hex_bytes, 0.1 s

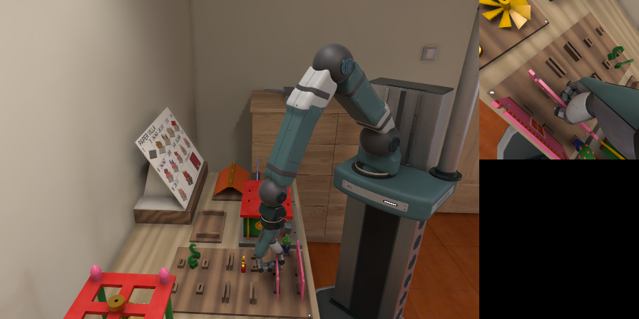R 118 693 779, 60 80 0, -80 60 1, 0, tips 19 57 116, 23 64 94, 5 67 99. Base. Camera 745, 0 42 91, 100 1 0

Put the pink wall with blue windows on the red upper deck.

8027BD7A2800800800FFF800800800800800800800800800800800800
